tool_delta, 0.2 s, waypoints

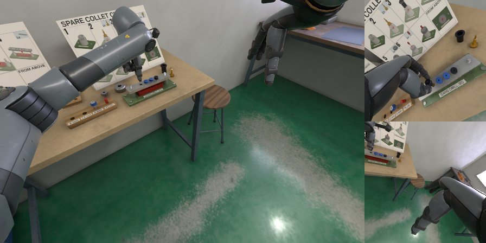R 189 184 356, 0 100 0, 7 0 100, 96, tips 17 -13 122, 29 106 123, 6 107 125, -18 107 121. L -188 356 599, 12 98 -15, 60 -19 -77, 6, tips 16 -29 123, 25 -59 125, 6 -44 68, -13 -42 60. Base. Camera 453, 0 73 69, 100 0 0

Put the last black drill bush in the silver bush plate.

R501500500 L499498504500501500494t501495499i499505499m500500501r500500501
